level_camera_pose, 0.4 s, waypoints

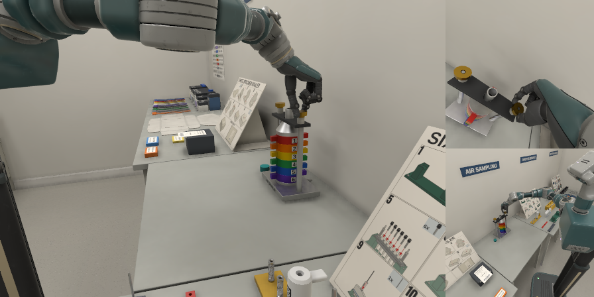R 189 147 725, 0 100 0, 98 0 19, 6, tips 3 31 125, 28 59 126, 6 46 82, -10 40 74, -22 40 66. Base. Camera 388, -2 31 95, 100 5 0
R547537431500600500598500519006t500500500i500500500m500500500r500500500l500500500 B500500500

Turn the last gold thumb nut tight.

R548537431500600500598500518000t517514495i490488494r500500499
